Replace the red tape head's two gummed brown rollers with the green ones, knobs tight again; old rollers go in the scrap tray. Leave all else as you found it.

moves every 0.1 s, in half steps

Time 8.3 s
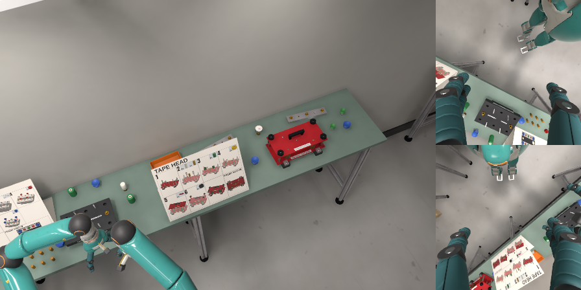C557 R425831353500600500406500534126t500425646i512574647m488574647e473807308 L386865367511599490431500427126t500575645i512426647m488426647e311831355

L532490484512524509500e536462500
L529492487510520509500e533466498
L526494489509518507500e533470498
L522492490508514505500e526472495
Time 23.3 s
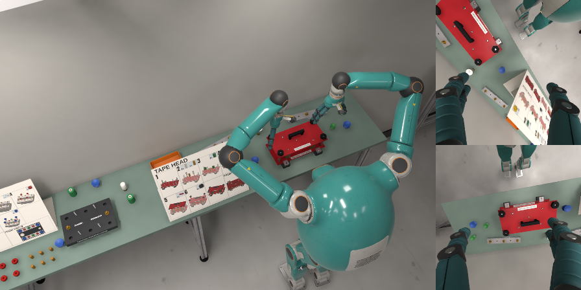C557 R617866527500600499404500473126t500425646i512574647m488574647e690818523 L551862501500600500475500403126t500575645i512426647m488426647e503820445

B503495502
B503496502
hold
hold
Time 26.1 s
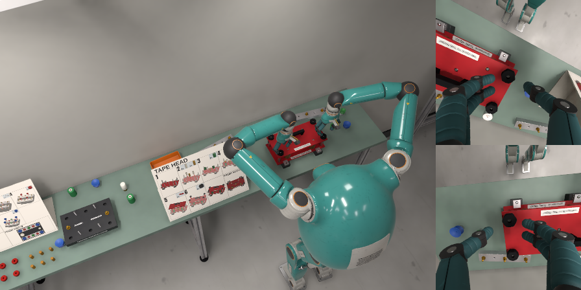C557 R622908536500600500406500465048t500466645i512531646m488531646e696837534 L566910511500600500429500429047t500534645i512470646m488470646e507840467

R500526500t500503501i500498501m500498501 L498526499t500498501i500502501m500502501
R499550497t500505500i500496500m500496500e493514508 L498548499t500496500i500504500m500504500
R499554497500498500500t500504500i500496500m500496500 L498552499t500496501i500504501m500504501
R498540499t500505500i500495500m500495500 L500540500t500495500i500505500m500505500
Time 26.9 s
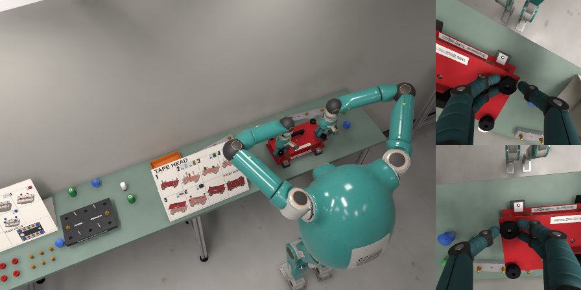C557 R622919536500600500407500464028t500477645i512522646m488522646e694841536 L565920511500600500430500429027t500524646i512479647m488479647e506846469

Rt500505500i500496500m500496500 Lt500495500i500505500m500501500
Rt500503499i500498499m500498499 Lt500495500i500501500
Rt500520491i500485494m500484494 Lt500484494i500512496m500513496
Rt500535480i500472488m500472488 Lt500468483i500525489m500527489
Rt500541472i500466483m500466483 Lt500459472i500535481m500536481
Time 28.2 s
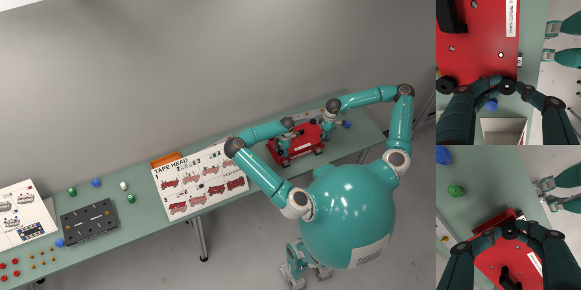C557 R622920537500600500502500400021t500481644i512519645m488520646e695844537 L566920511500600500544500410020t500519644i512482646m488481646e507842469

R497498497502380501500 L501498503501382498500
R497498497503380499500 L499498502501382498500
R498498495503380499500e497504501 L499498502503380499500e507484499
R500498496500380500500 L500498500503380499500
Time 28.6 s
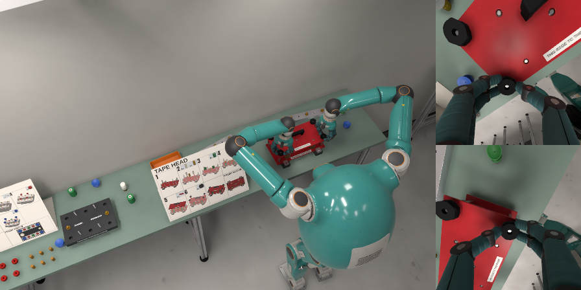C557 R622920537500600500572500430021t500481644i512518645m488520646e694846537 L566920511500600500594500466020t500519644i512482646m488481646e509839469

R500498496500380500500 L500498500503380499500
R500498496502382501500 L500498500501380498500e509482499
R502498494502382501500 L498498499501380498500
R502498494500380500500e502504501 L498498499503382499500
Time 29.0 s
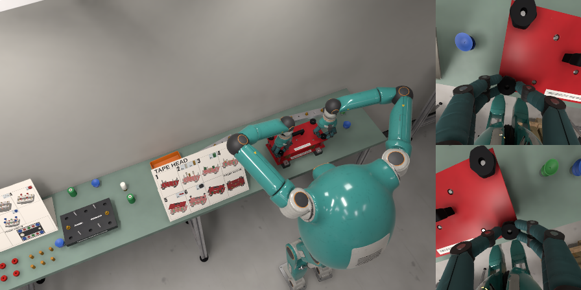C557 R621920536500600500599500511021t500481644i512518645m488520646e695848538 L566920512500600500586500552020t500519644i512482646m488481646e510836469

R504498495500380500500 L498498499503382499500
R503496497500380500500 L499498497503380499500e510478497
R505498498500380500500 L499498497503380499500
R505498498500382500500e507500499 L501498498503382499500
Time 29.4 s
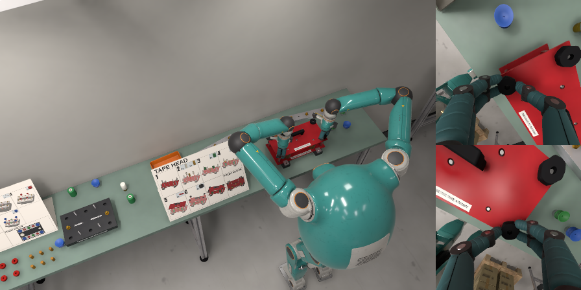C557 R621920536500600500544500590021t500481644i512518645m488520646e695850538 L565920512500600500503500600020t500519645i512482646m488481646e512832469

R504496500500382500500 L501498498503382499500
R504496500500382500500 L501498498503380499500e513478499
R504498500500380500500 L501498498503380499500
R504498502500380500500 L501498498503382499500e516474498
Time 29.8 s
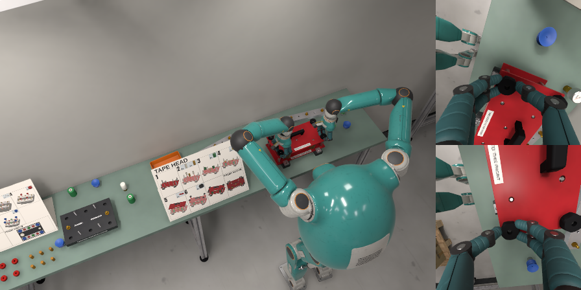C557 R622919535500600500459500591021t500481644i512518645m488520646e696851538 L565920512500600500425500566020t500519645i512482646m488481646e514828468

R504496502500380500500 L501498498503382499500
R503496503500382500500e503502499 L501498498502380501500
R503498503501390498500 L503498499502388501500
R501498503500430500500 L503498499502430501500
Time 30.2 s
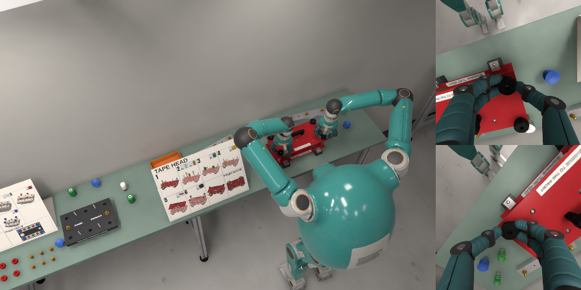C557 R622919535500600500407500538021t500481644i512518645m488520646e696852538 L565920511500600500400500495020t500519645i512482646m488481646e518823468

R501498503500474500500 L502498501500474500500
Rt500537477i500470485m500468484 L502498501
hold
Rt500531483i500475489m500473488 Lt500468482i500527487m500528487
Rt500511496i500491497m500490497 Lt500488496i500510497m500510497
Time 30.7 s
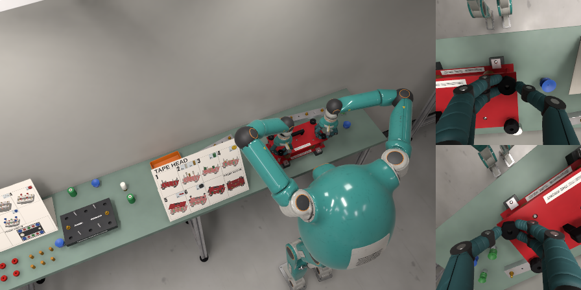C557 R622919536500600500401500517021t500481644i512519645m488520646e697853538 L565920511500600500403500475020t500519645i512482646m488481646e518822468

R499498502500502500500t500499500i500501500m500501500 L502498501500504500500t500501500i500499500m500499500
R499498502500504500500t500498500i500502500m500502500 Lt500502500i500498500m500498500
R500498500500506500500t500498500i500502500m500503500 L500500500499504502500t500502499i500497500m500497500
R500498500500510500500t500497500i500503500m500504500 L500500500499508502500t500502499i500496500m500496500
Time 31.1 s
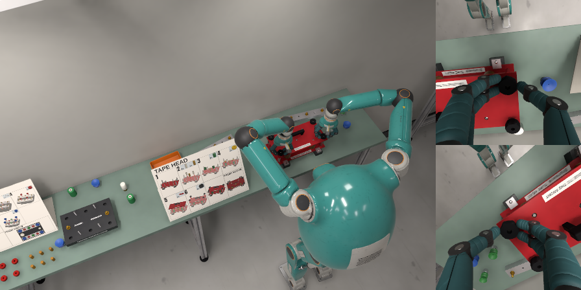C557 R622919536500600500402500519027t500478645i512521646m488522646e697853538 L565920511500600500403500476026t500523645i512480647m488479646e518822468

R500500500500520500500t500494500i500506500m500505500 L500500500500520500500t500506500i500492500m500493500
R500500500500556500500 L500500500500558500500t500508501
R501500498498594499500e498490499 L499500502499596502500t500505501i500496500m500496500
R499500497498614499500t500498501 L499500502499612502500t500502500
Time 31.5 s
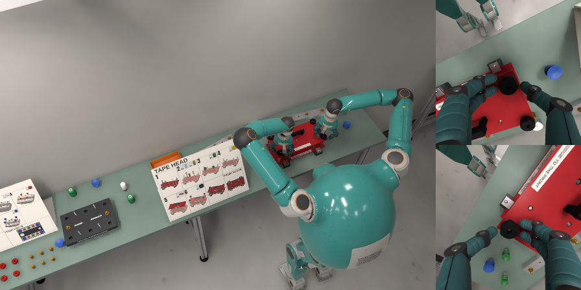C557 R622919536500600500417500556038t500472645i512527646m488527646e696852538 L565920512500600500402500518040t500530645i512472647m488472647e516825468

R498500499500618500500 L499500502497616501500e487518501
R498500499500618500500 L500498500497618501500
R498500499500618500500m500501500 L502498501499618502500
R498500499499616502500e499488497 L502500501499616502500
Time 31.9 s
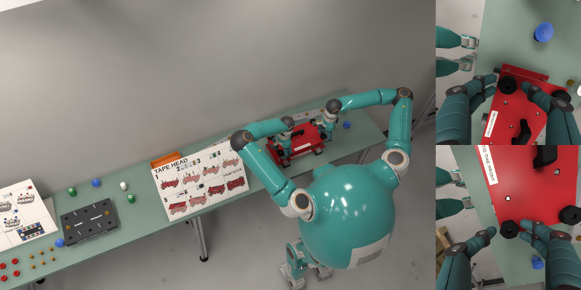C557 R622919536500600500479500598039t500471646i512527646m488527646e696851538 L565920512500600500441500581040t500529645i512472647m488472647e513829468

R498500499499616502500 L502502501497616501500
R500498500500618500500 L500500500497618501500e493516501
R499500502498618499500 L502500501497618501500
R497498501500618500500 L502498501499618502500
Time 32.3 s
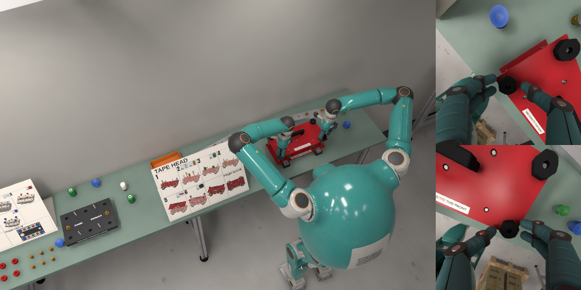C557 R622919535500600500562500579040t500471646i512528646m488528646e695849538 L566920512500600500523500597040t500529645i512472647m488472647e512833469

R500500500500618500500e498490499 L503500499500618500500
R500500500499616502500 L501500498497616501500e492512499
R499500502499616502500 L501500498497616501500
R499498502500618500500 L500500500499618502500
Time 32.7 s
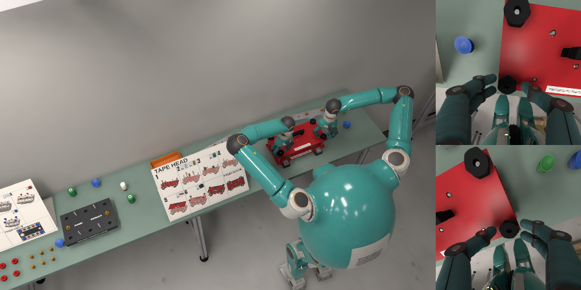C557 R622919536500600500600500504040t500471646i512528646m488528646e695847537 L566920512500600500589500545040t500529645i512472647m488472647e510837469

R501502503498618499500 L499502497499618502500e492514499
R501500503498618499500 L499500497497618501500
R502498501500618500500e499486497 L500498500497616501500
R500500500500618500500 L500500500497616501500
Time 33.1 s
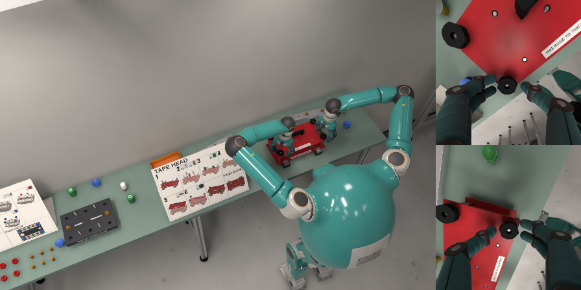C557 R622919536500600500558500419040t500471646i512528646m488528646e695845537 L566920511500600500587500451040t500529645i512472647m488472647e508840469

R500500500500616500500 L499500497497618501500e494508498
R502500501500616500500 L499500497497618501500
R503498499499618502500 L500500500498618499500
R503500499499618502500e502488496 L500502500497618501500e494512500
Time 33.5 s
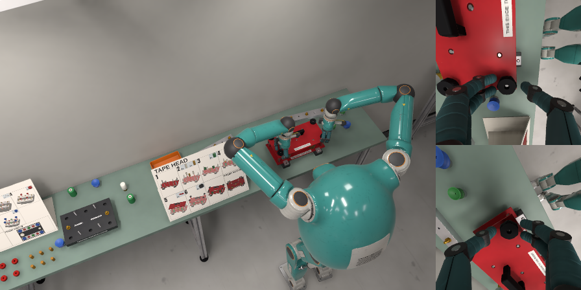C557 R622919536500600500476500403040t500471646i512528646m488528646e695844537 L566920511500600500518500402040t500529645i512472647m488472647e507843469

R502500501500618500500 L497500501499618502500
R502500501498618499500 L497498501499618502500
R501500498497610501500 L498500499497608501500e496508498
R501500498500568500500 L500500500498568499500
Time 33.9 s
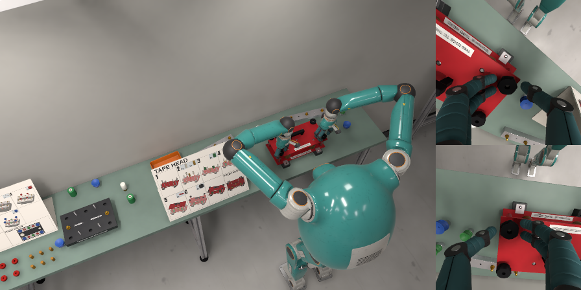C557 R622919536500600500411500455040t500471646i512528646m488528646e694841536 L565920511500600500438500422040t500529645i512472647m488472647e506845469

R500500500500524500500 L500500500500526500500
R500500500500504500500
L500500500
hold
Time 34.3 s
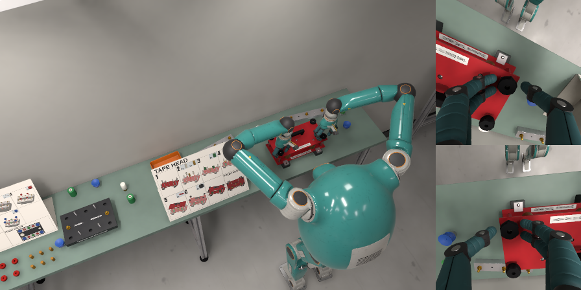C557 R622919536500600500406500465040t500471646i512528646m488528646e694841536 L565920511500600500429500429040t500529645i512472647m488472647e506845469

Rt500504500i500497501m500497501 Lt500497500i500504500m500504500
R500500500500498500500t500512500i500489501m500489501 L499500502500498500500t500489500i500512500m500512500
R499500502500496500500t500512500i500489500m500488500 L499500502500496500500i500512500
R499500502500494500500t500502500i500499500m500498500 L500500500500494500500t500489500i500505500m500507500
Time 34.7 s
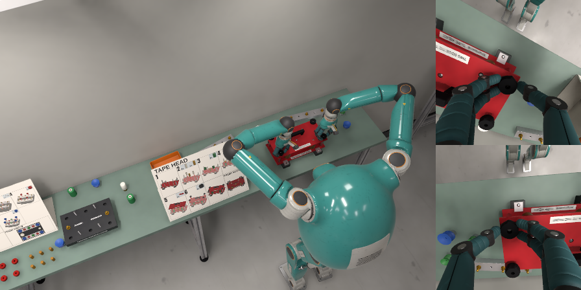C557 R622919536500600500407500463025t500479646i512521647m488522647e694841536 L565920511500600500430500428025t500522645i512480647m488480647e506845469

R500500500500490500500t500505497i500496498m500496498 L500500500500490500500t500499500m500501500
R500500500500484500500t500513494i500490496m500491496 L500500500500482500500t500493497i500507497m500506497
R500500500500472500500t500520492i500485495m500485495 L500500500500470500500t500486494i500513495m500512495
R497500501500436500500t500518493m500486495e497498501 L500500500501438498500t500481492i500516494m500516494
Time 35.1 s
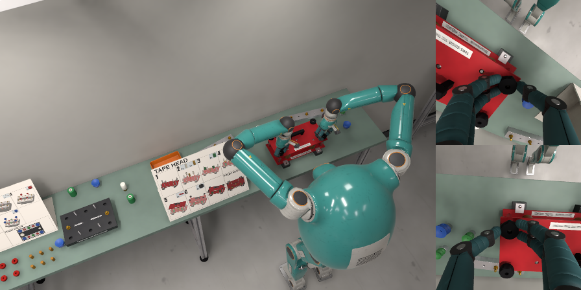C557 R622919536500600500415500447023t500480645i512520646m488521646e694842536 L565920511500600500445500416023t500521645i512481646m488481646e506845469

R497498501500402500500t500518493i500486495m500485495 L501498498503404499500e503488499
R497498501502388501500 L503498499503388499500
R497498501502384501500 L503498499501384498500i500515495e506484500
R498498499501384498500 L502498501501384498500
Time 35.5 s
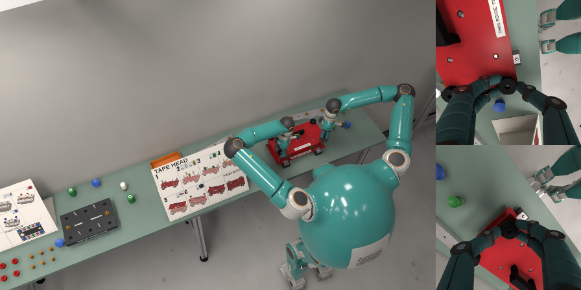C557 R622919536500600500472500404023t500480645i512520646m488520646e695843536 L566920511500600500514500401022t500520645i512481646m488481646e507843469

R498498499501384498500 L502498501503384499500
R498498499500384500500 L502498501503384499500e507482499
R498498499502384501500 L502498501503384499500
R499498497502384501500e500504500 L502498501503384499500
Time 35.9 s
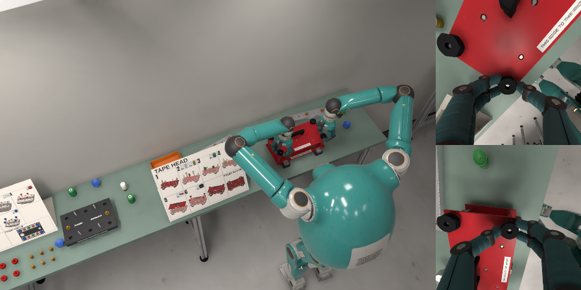C557 R622919536500600500563500422023t500480645i512520646m488520646e695845537 L566920511500600500589500455022t500520645i512481647m488481646e508840469

R499498497500384500500 L502498501503384499500
R499498497500384500500 L501498503503384499500
R499498497500384500500e499506502 L501498503501384498500e508482501
R501498498502384501500 L501498503501384498500
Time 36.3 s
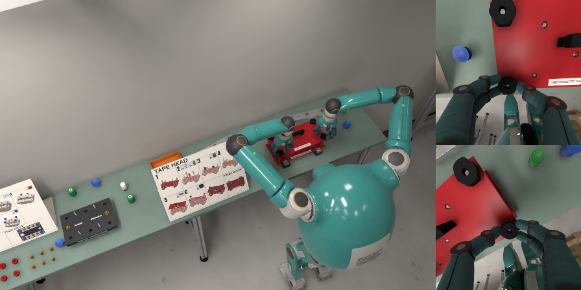C557 R621919536500600500599500486023t500480645i512520646m488520646e695847537 L566920512500600500596500528022t500520645i512481647m488481646e509837469

R501498498502384501500 L501498503503382499500
R501498498501384498500 L499498502503384499500e509482499
R501498498501382498500e500502500 L499498502503384499500
R503498499500384500500 L499498502503384499500
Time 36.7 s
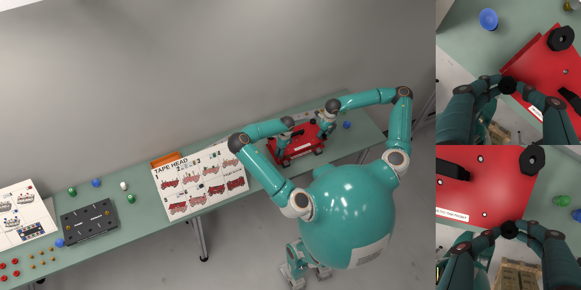C557 R621919536500600500575500566023t500480645i512520646m488520646e695849538 L566920512500600500541500591022t500520645i512481647m488481646e511833469

R503498499500384500500 L499498502503384499500
R503498499500384500500 L499498502501384498500
R502498501500384500500e504502500 L499498502501384498500e512478498
R502498501502384501500 L498498499503384499500
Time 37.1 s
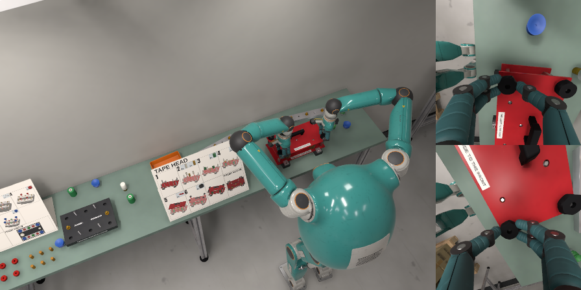C557 R622919535500600500499500600023t500480645i512520646m488520646e695850538 L566920512501600500457501590022t500520645i512481647m488481646e513830468

R502498501502384501500 L498498499502384501500
R502498501500384500500 L498498499500384500500
R501498503501384498500e502504501 L498498499503384499500e518474499
R501498503501384498500 L500498500503384499500
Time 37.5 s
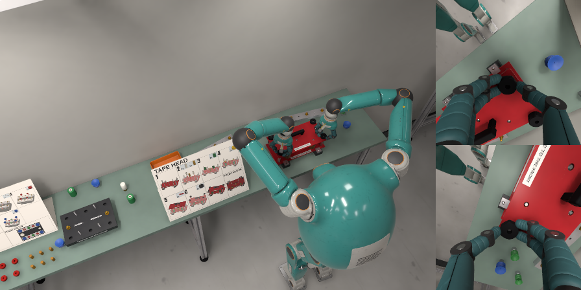C557 R622919536500600500417500556023t500480645i512520646m488520646e696852538 L565920512500600500401500516022t500520645i512481647m488481646e516825468

R501498503500392500500 L501498498503390499500
R499498502500432500500 L500498500500430500500
R500498500500474500500
L500498500500496500500
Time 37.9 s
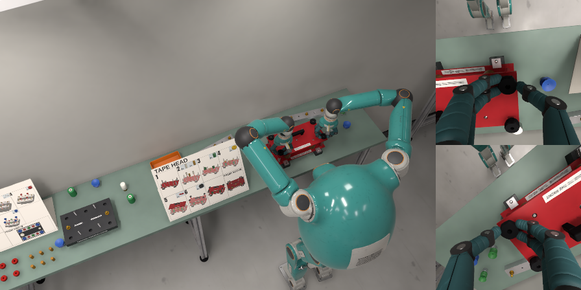C557 R622919536500600500401500517023t500480645i512520646m488520646e696853538 L565920512500600500403500475022t500521645i512481647m488481646e518822468

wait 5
R500496500 L500496500
hold
hold
Rt500510497i500493498m500493498 L500496500500502500500t500491497i500508498m500507498
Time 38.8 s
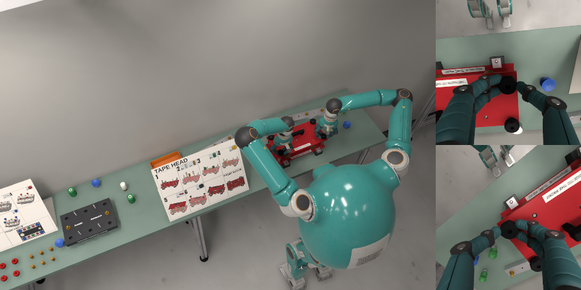C557 R622919536500600500402500517023t500480645i512520646m488520646e696853538 L565920512500600500403500475022t500521645i512481647m488481646e518822468

R500498500502504501500t500501500i500499500m500499500 L500496500500504500500t500499500i500501500m500501500
R500498500500508500500t500499500i500501500m500501500 L500498500500508500500t500501500i500499500m500499500
R500498500500520500500t500498500i500503500m500503500 L500498500499520502500t500502500i500497500m500497500
R500498500500558500500t500497499i500504499m500504499e498490499 L500500500499558502500t500503499i500497499m500496499
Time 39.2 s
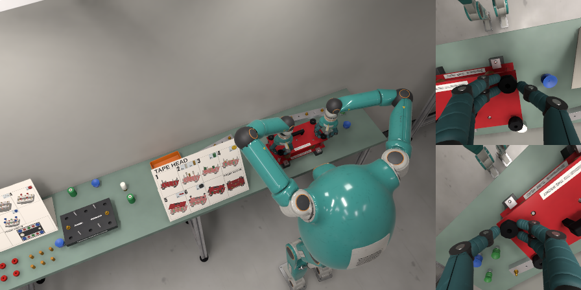C557 R622918536500600500405500530028t500477646i512522646m488523647e696853538 L565919512500600500401500488027t500523645i512478647m488479647e518823468

R498500499500594500500t500494500i500506500m500506500 L500500500497596501500t500507500i500493500m500493500
R498500499499612502500t500494500 L500500500497612501500t500507500i500494500e485518500
R499500497499618502500 L499500502499616502500t500504500
R501500498497618501500e499486497 L502500501499618502500t500501500
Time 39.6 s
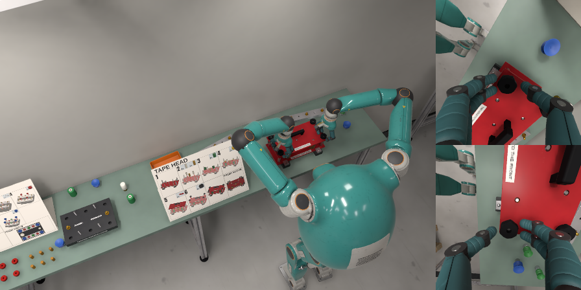C557 R622918535500600500458500591039t500471645i512527646m488528647e696851538 L565919512500600500424500565039t500529645i512473647m488473647e515827468

R498500499498618499500 L502500501497618501500
R497498501500618500500 L502500501497618501500m500499500
R498500499500618500500 L502500501497618501500e490518503
R500500500500618500500 L502500501497616501500
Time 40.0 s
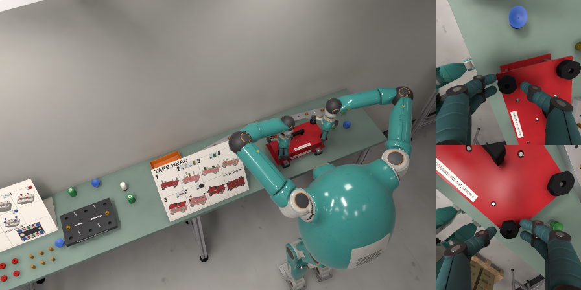C557 R622918536500600500543500590039t500471645i512527646m488528647e695849538 L566919512500600500501500600040t500529645i512472647m488472647e512832469

R499500502500618500500 L500500500499616502500
R499500502499618502500e499488497 L500500500500618500500e492514499
R497500501499616502500 L501500498497618501500
R500498500500616500500 L503500497497618501500
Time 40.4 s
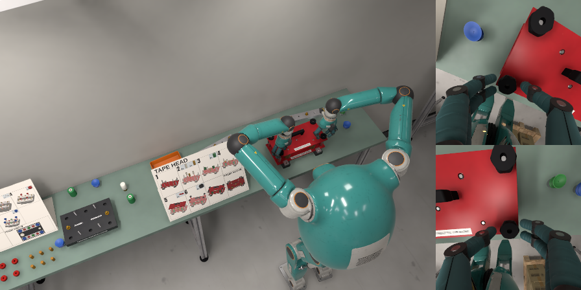C557 R621919536500600500597500526040t500471645i512527646m488528647e695847538 L566919512500600500577500563040t500529645i512472647m488472647e511835469

R499500502498618499500 L503500499497618501500
R499500502500618500500e499488497 L498500499499618502500e492512499
R499500502500618500500 L498500499500618500500
R502498501500618500500 L499500497497616501500
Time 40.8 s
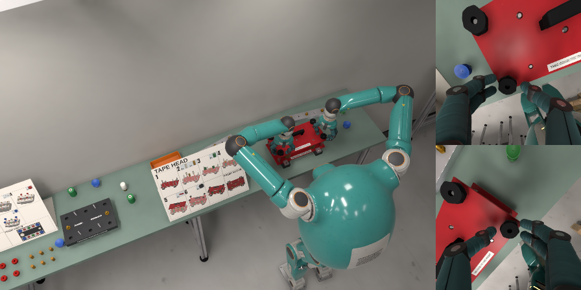C557 R621919536500600500587500452040t500471645i512527646m488528647e694846537 L566919512500600500600500492040t500529645i512472647m488472647e509838469

R502500501499618502500 L501500498497616501500e496512500
R502500501499618502500 L500500500497618501500
R502500501500618500500e497486497 L500498500499618502500
R502500501498618499500 L498500499499618502500
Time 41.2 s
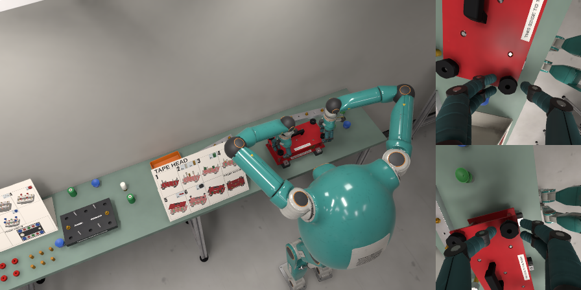C557 R622919536500600500508500400040t500471645i512527646m488528647e695844537 L566919511500600500549500413040t500529645i512472647m488472647e508841469

R500498500498616499500 L499500497497618501500
R503500499500618500500 L498500499497618501500e496510500
R503500499500618500500e500486496 L499500502497618501500
R503500499499618502500 L497500501497618501500
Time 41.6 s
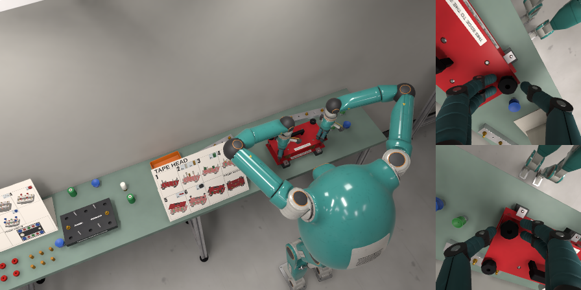C557 R622918536500600500429500430040t500471645i512527646m488528647e694842536 L565919511500600500464500407040t500529645i512472647m488472647e507844469

R500498500499610502500 L499498502499610502500
R501504498498568499500 L500502500500568500500
R500500500500524500500 L500500500500524500500
L500500500500504500500
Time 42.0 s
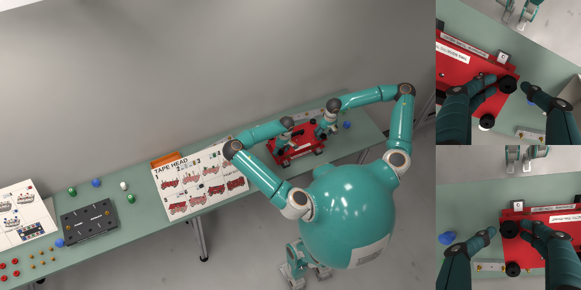C557 R622919536500600500406500465040t500471645i512527646m488528647e694841536 L565919511500600500430500429040t500529645i512472647m488472647e506846469

R500498500500500500500
Rt500504500i500496500m500496500 Lt500496500i500505500m500504500
Rt500512500i500488500m500488500 L498500499500498500500t500488500i500513500m500512500
R500502500500496500500m500488500 L498502499500496500500m500512500
R500502500500494500500t500502500i500498500m500498500 L500502500500494500500t500499500i500502499m500502500
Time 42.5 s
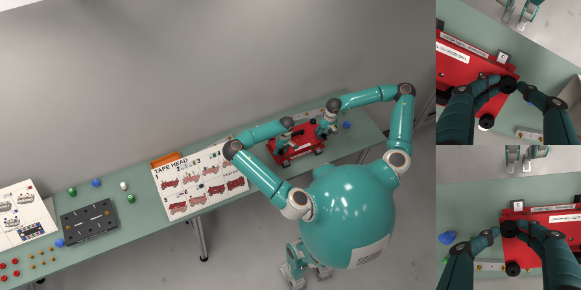C557 R622918536500600500407500464025t500478646i512521647m488521647e694841536 L565919511500600500430500428025t500522646i512480648m488480647e506846468

R500502500500490500500t500507497i500495498m500495498 L500502500500490500500t500494497i500506497m500504498
R500502500500482500500t500515494i500489496m500489496 L500502500500484500500t500487494i500511495m500509496
R499500502500470500500t500519492i500486495m500486495 L500500500500470500500t500482493i500514495m500513495
R499500502500438500500e500498500 L501498498500436500500e504488502
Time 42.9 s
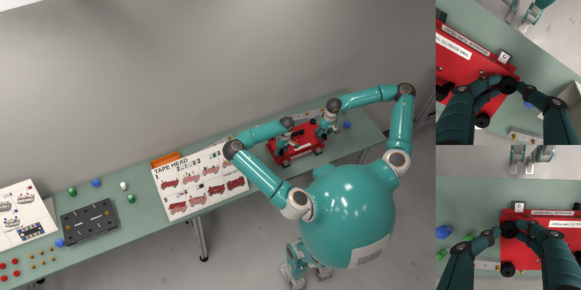C557 R622919536500600500413500451023t500480645i512520646m488520646e694841536 L565920511500600500441500420023t500521644i512481646m488480646e506846469

R499500502502404501500t500518493i500485495m500485495 L501498498501404498500t500485494m500511496
R497498501502388501500 L503498499503388499500t500489496i500510497m500509497
R497498501501384498500 L502498501503384499500e506484500
R497500501501384498500 L502498501503384499500t500487496i500512497m500510497
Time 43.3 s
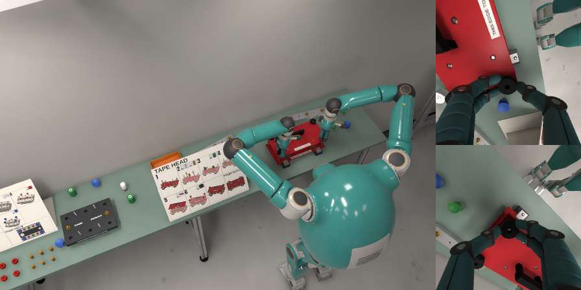C557 R622919536500600500472500404022t500480645i512519646m488519646e694843536 L566920511500600500514500401023t500520645i512480646m488480646e507843469

R498500499502384501500e499506502 L502498501503384499500t500485494i500513496m500512496
R498498499502384501500 L502500501501384498500t500483493i500515495m500513496
R498498499500384500500 L502500501501384498500e506484500
R498500499500384500500 L501498503503384499500
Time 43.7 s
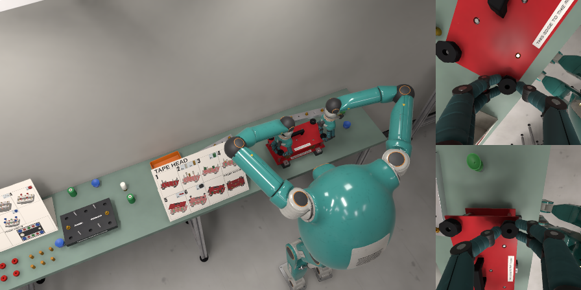C557 R622919536500600500554500416022t500480645i512519646m488519646e695845537 L566920511500600500584500446022t500520644i512481646m488480646e508841469

R498500499502384501500 L501498503503384499500
R498500499502382501500e500504500 L499498502503384499500e507484499
R498498499503382499500 L499498502503384499500
R500498500503384499500 L499498502503384499500
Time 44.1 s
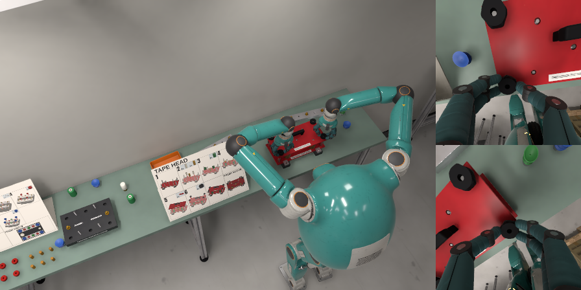C557 R621918536500600500599500487022t500480645i512519646m488519646e695846537 L566920512500600500596500528022t500520644i512481646m488481646e509837469

R500500500500384500500 L499500502501382498500e509482499
R500500500500384500500 L499498502501384498500
R501500498500384500500 L499498502503384499500
R501500498500384500500e502504501 L497498501503384499500e507482499
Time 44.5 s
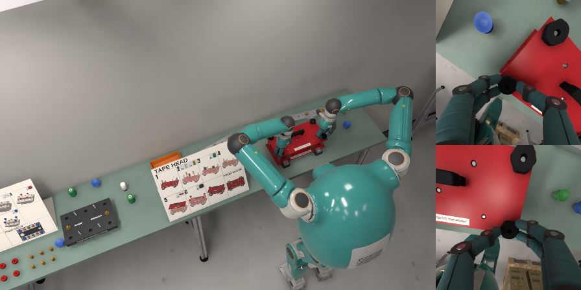C557 R622919536500600500581500558022t500480645i512519646m488519646e695849538 L566920512500600500550500586022t500520644i512481646m488481646e511834469

R500498500500384500500 L497498501503384499500
R502498501502384501500 L497498501503384499500
R502500501502384501500 L498498499503384499500e512478498
R502500501500384500500e502504501 L498498499501384498500
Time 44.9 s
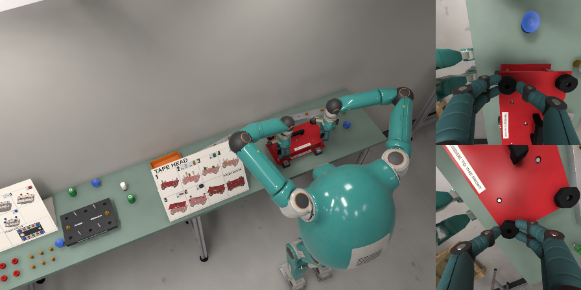C557 R622918536500600500498500600022t500480645i512519646m488519646e696850538 L565920512500600500457500590022t500520645i512481646m488481646e513830468

R502498501501384498500 L498498499501384498500
R502498501501384498500 L498498499503384499500
R502500501500384500500 L499498497502384501500e516476498
R501500503500384500500 L499498497502384501500
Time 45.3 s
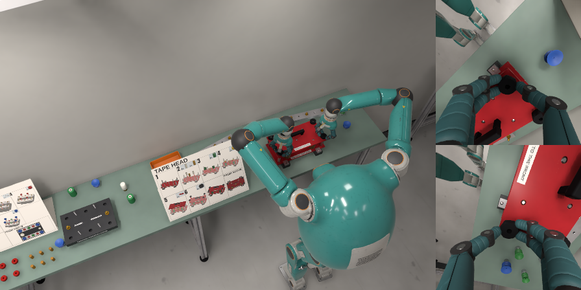C557 R622918536500600500430500572022t500480645i512519646m488519646e696852538 L565919512500600500407500537022t500520644i512481646m488481646e515826468

R499500502500392500500e500502500 L499498497503392499500
R500498500500432500500 L498498499501432498500
R500498500500474500500 L500498500500474500500t500486495i500512496m500511496
Lt500488496i500511497m500510497
